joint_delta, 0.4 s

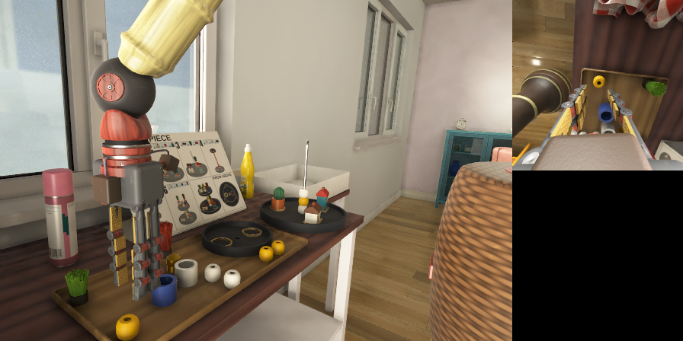R joints -31 38 32 72 0 38 -64, 584 339 105, -1 -1 -100, 99 10 -1, 43. Torso joints 328. Base. Camera 197 611 361, 53 -83 -19, -84 -54 4

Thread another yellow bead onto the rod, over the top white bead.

R493540504473501476494500 B500500500
